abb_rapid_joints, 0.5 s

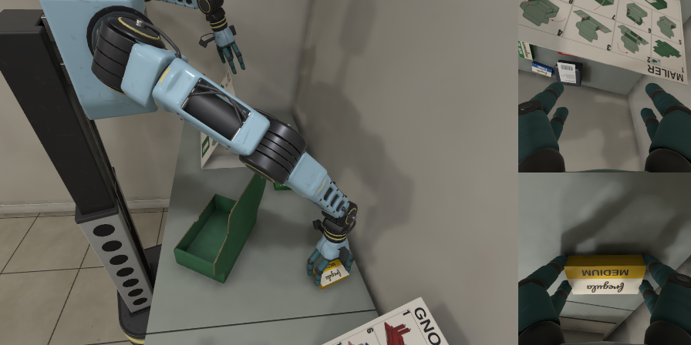R joints 63 42 -119 48 90 -44 17, 469 -471 821, -1 -22 -97, 100 -1 0, 90, tips 19 -52 131, 19 54 131, -19 53 131, -19 -52 132. L joints 101 78 -100 132 74 -77 -33, 439 270 1169, 36 0 -93, -2 100 0, 101, tips 19 58 131, 19 -58 131, -19 -58 132, -19 58 131. Torso joints 881. Base. Camera 68 -715 1524, 36 66 -66, 91 -42 8
T_ROB_R: MoveAbsJ [62.7,42.5,-118.9,47.9,90.4,-44.0,16.8], vmax, fine, tool0;
T_ROB_R: g_MoveTo 89.6;
T_ROB_R: Set_thumb [18.6,-52.3,131.1];
T_ROB_R: Set_index [18.6,53.5,131.3];
T_ROB_R: Set_middle [-18.6,53.5,131.4];
T_ROB_R: Set_ring [-18.6,-52.1,131.7];
T_ROB_L: MoveAbsJ [101.0,78.2,-100.3,132.4,74.1,-76.6,-32.6], vmax, fine, tool0;
T_ROB_L: g_MoveTo 100.5;
T_ROB_L: Set_thumb [18.5,58.4,131.3];
T_ROB_L: Set_index [18.6,-58.4,131.2];
T_ROB_L: Set_middle [-18.6,-58.2,131.5];
T_ROB_L: Set_ring [-18.6,58.2,130.8];
Set_torso [881.5];
Set_base [0.0,0.0,0.0];

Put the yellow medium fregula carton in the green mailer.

T_ROB_R: MoveAbsJ [71.2,50.7,-120.5,62.2,84.6,-48.6,22.6], vmax, fine, tool0;
T_ROB_R: g_MoveTo 74.6;
T_ROB_R: Set_thumb [18.6,-38.0,132.1];
T_ROB_R: Set_index [18.6,31.3,132.2];
T_ROB_R: Set_middle [-18.6,31.7,132.1];
T_ROB_R: Set_ring [-18.6,-31.1,132.3];
T_ROB_L: MoveAbsJ [101.1,78.3,-100.3,132.5,74.0,-76.6,-32.6], vmax, fine, tool0;
T_ROB_L: g_MoveTo 100.0;
T_ROB_L: Set_thumb [18.5,58.6,130.6];
T_ROB_L: Set_middle [-18.6,-58.3,131.5];
T_ROB_L: Set_ring [-18.6,58.0,130.7];
Set_base [-0.1,0.0,0.0];
